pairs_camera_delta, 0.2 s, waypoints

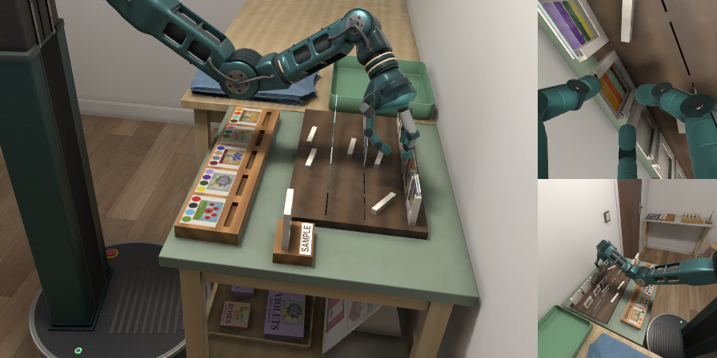R 256 -67 1061, 23 85 48, -38 -37 85, 44, tips 0 -37 153, 15 9 153, -32 18 152. Base. Camera 649, 3 -83 -56

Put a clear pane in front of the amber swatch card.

position x=-53 y=-1 z=+9 rotation rx=-0.7 ry=-0.6 rz=+0.3 grip=+1 index index_x=+0 index_y=+0 index_z=+0 middle middle_x=+0 middle_y=+0 middle_z=+0 | base forward=+0 left=+0 turn_left=+0.0
